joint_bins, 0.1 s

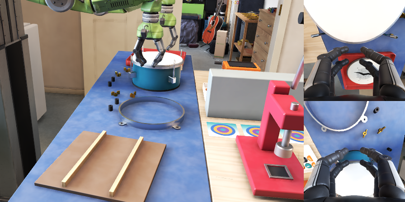R joints -8 -6 71 38 135 127 -29, 536 -136 131, 0 0 -100, -99 16 0, 28, tips 18 -22 147, 18 22 147, -18 22 146, -18 -22 146. L joints -7 25 12 76 120 148 118, 577 136 131, 0 0 -100, -99 16 0, 28, tips 18 22 147, 18 -22 147, -18 -22 146, -18 21 146. Torso joints 835. Base. Camera 634 -1251 459, -7 91 -40, 99 9 4

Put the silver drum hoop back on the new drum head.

128 132 128 130 122 137 150 56 128 128 128 128 128 128 128 128 128 128 128 128 127 124 141 123 119 138 93 55 128 128 128 128 128 128 128 128 128 128 128 128 128 128 128 128
